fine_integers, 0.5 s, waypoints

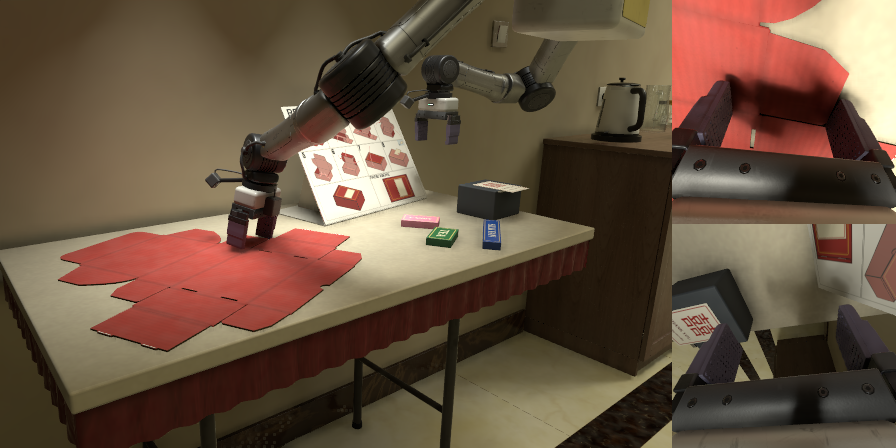R 365 -150 183, 0 0 -100, 97 -26 0, 94. L 495 411 20, 16 11 -98, 20 -98 -8, 94. Base. Camera -270 1158 338, 57 -78 -27, -80 -59 1
36501,-15009,18261,24894,19153,8,9400,49455,41079,1984,-30201,-2980,-2578,9359,0,0,0

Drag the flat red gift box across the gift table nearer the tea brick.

36493,-15002,18263,24888,19149,8,9400,42582,41338,1821,-30512,503,-1624,9358,-2,2,-3
